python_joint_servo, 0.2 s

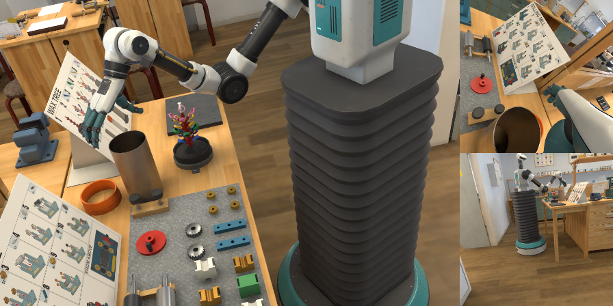R joints 40 9 98 21 -102 -13, 575 -244 1070, 0 0 -100, 93 36 0, 96, tips 15 -35 109, 21 127 109, 2 120 113, -14 119 111, -29 109 98. Torso joints 413. Base. Camera 746 743 1657, -34 -72 -60, -83 53 -16
arm.servo_j([0.698, 0.156, 1.708, 0.373, -1.775, -0.233])
arm.gripper.move(0.096)
arm.move_thumb(0.015, -0.035, 0.109)
arm.move_index(0.021, 0.127, 0.109)
arm.move_middle(0.002, 0.120, 0.113)
arm.move_ring(-0.014, 0.119, 0.111)
arm.move_little(-0.029, 0.109, 0.098)
torso.move(0.413)
base.move(0.000, 0.000, 0.000)

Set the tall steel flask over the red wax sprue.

arm.move_thumb(0.016, -0.037, 0.107)
arm.move_index(0.021, 0.129, 0.107)
arm.move_middle(0.004, 0.131, 0.108)
arm.move_ring(-0.013, 0.131, 0.104)
arm.move_little(-0.031, 0.125, 0.085)
